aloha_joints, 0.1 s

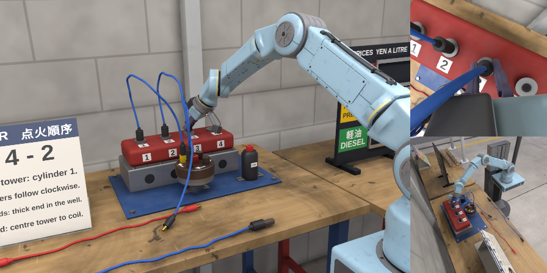R joints 87 55 12 68 16 28 -56, 240 -737 175, 39 -52 -76, -79 -61 1, 22. Torso joints 540. Base. Camera 615 354 489, -36 -89 -29, -92 38 -4
[1.514, 0.952, 0.211, 1.185, 0.280, 0.481, -0.975, 0.31, 0.540, 0.000, 0.000, 0.000]

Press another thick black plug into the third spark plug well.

[1.512, 0.971, 0.208, 1.178, 0.279, 0.481, -0.974, 0.00, 0.539, 0.000, 0.000, 0.000]
